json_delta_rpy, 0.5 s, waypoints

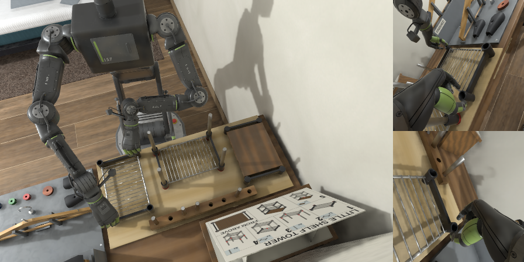R 695 -133 79, 11 -24 -97, 79 61 -6, 20, tips 15 22 125, 15 71 125, 6 44 74, -10 40 66, -21 39 59. L 404 -16 79, 5 12 -99, -92 38 0, 19, tips 15 -23 125, 15 -71 125, 6 -44 74, -10 -40 66, -22 -39 60. Base. Camera 959 186 1208, -47 8 -88, 18 98 -1

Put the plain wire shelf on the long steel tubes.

{"right": {"position": {"x": 3.1, "y": -6.8, "z": -25.1}, "rotation": {"roll": 0.1, "pitch": 0.0, "yaw": 0.1}, "grip": 0.00, "thumb": {"thumb_x": 1.0, "thumb_y": 14.9, "thumb_z": -3.3}, "index": {"index_x": 1.9, "index_y": -18.3, "index_z": -3.6}, "middle": {"middle_x": 0.1, "middle_y": -0.1, "middle_z": -2.2}, "ring": {"ring_x": 0.0, "ring_y": 0.0, "ring_z": -2.0}, "little": {"little_x": 0.0, "little_y": 0.0, "little_z": -2.0}}, "left": {"position": {"x": 1.3, "y": 3.3, "z": -24.2}, "rotation": {"roll": -0.1, "pitch": 0.0, "yaw": 0.0}, "grip": 0.00, "thumb": {"thumb_x": 1.1, "thumb_y": -15.7, "thumb_z": -2.5}, "index": {"index_x": 1.7, "index_y": 18.1, "index_z": -3.4}, "middle": {"middle_x": 0.0, "middle_y": 0.0, "middle_z": -2.0}, "ring": {"ring_x": 0.0, "ring_y": -1.0, "ring_z": -2.0}, "little": {"little_x": 0.0, "little_y": 0.0, "little_z": -2.0}}}
